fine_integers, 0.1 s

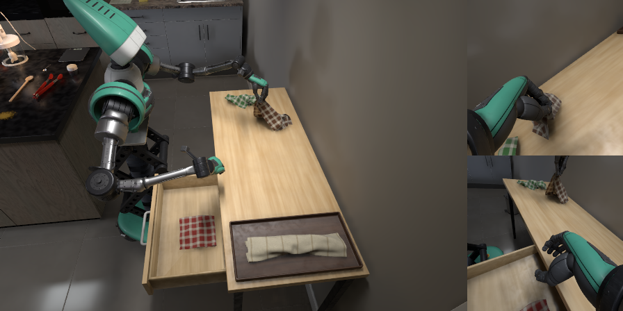R 342 -323 965, -26 28 -93, 73 68 0, 46, tips 15 18 124, 21 79 125, 4 80 125, -13 80 122, -28 82 109. L 647 74 1043, 6 -24 -97, -97 21 -11, 0, tips 15 -38 125, 21 -49 125, 5 -49 126, -13 -47 121, -28 -49 110. Base. Camera 354 -1139 1863, 9 71 -70, 99 -12 0
34170,-32309,96451,-11082,-25478,-2222,4613,1527,1817,12421,2109,7870,12521,407,7988,12516,-1259,7975,12188,-2752,8179,10927,64738,7386,104317,18775,-23604,3447,0,1494,-3844,12493,2119,-4899,12518,523,-4861,12630,-1258,-4684,12147,-2762,-4917,10965,0,0,0

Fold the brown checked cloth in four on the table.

35357,-31541,97416,-11850,-24176,-2977,4948,1526,1428,12421,2110,7954,12503,404,7939,12507,-1262,7953,12186,-2760,8180,10942,63727,7495,107202,18609,-23176,4235,0,1857,-6687,11253,1924,-3363,11845,491,-4013,12144,-1252,-4696,12112,-2752,-4953,10962,-20,5,-4
